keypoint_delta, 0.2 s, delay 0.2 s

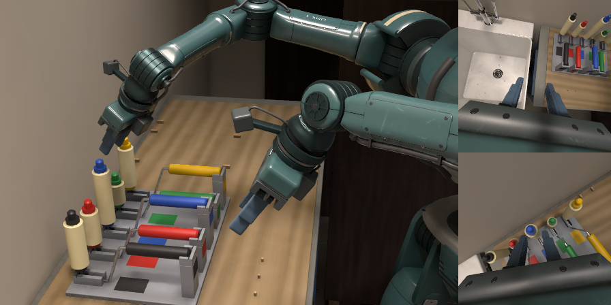R -244 561 1084, -47 84 27, 50 0 87, 30. L 12 484 714, -52 84 14, 27 0 96, 44. Base. Camera 807, -1 48 88, 100 2 0

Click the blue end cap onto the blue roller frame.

R568479488501501501501501500 L500500500 B500500500
